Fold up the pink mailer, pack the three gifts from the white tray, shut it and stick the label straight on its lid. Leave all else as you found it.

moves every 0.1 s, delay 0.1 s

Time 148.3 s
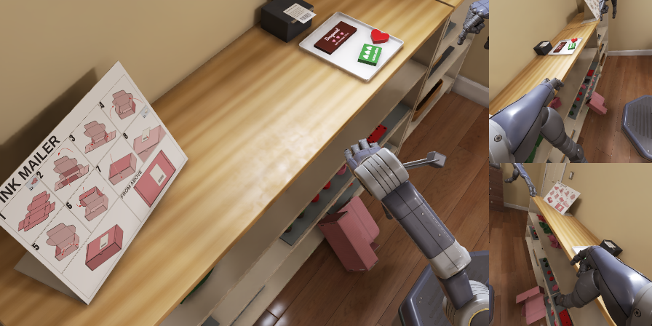C552 R653728531480594471403476489047t515504625i515589626m506544574r490540566l479539559e739723507 L567725410527596502510499401096t515536606i521370607m504370608r487369604l469375583e597721338

R501511500e500512501 L501511500e499512500
R501513500e499514501 L501514499e499514500
R501517500e499517501 L501517499e499517500
R500520499e499520500 L501519499e499520501
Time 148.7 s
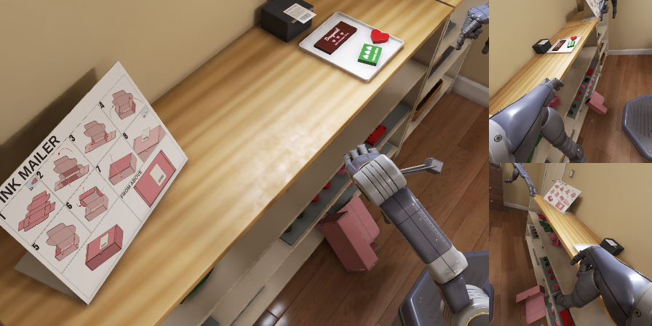C552 R653734531480594471403476489047t515504625i515589626m506544574r490540566l479539559e739729507 L567731410527596502510499401096t515536606i521370607m504370608r487369604l469375583e597727338

R500522499e499521499 L500522500e500522501
R501525499e499522498 L500525500e502523501
R501524499e500522498 L501524499e502522501
R501520500e500520500 L501520499e500520500
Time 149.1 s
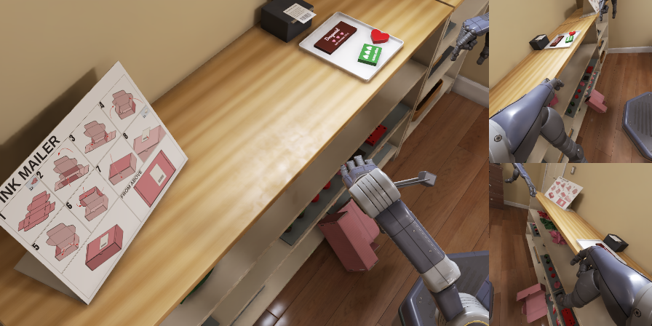C552 R653745531480594471403476489047t515504625i515589626m506544574r490540566l479539559e739739506 L567742410527596502510499400096t515536606i521370607m504370608r487369604l469375583e598737338

R501517500e500519502 L501518499e499519500
R501519500e499520501 L500519500e499520500
R500521499e499521500 L500520500e500521501
R500519499e500520501 L501519499e499520500
